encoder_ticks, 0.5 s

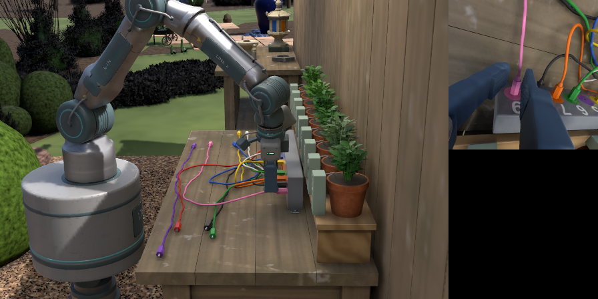R joints 28 33 95 14 57 -32, 545 -219 64, 3 22 -97, 8 97 22, 22. Torso joints 106. Base. Camera 426 -1588 610, 0 95 -31, 100 -1 -3
2370,2427,3130,2212,2698,1682,22,106,0,0,2048

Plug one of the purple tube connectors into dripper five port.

2487,2326,3216,2211,2699,1760,22,106,0,0,2048
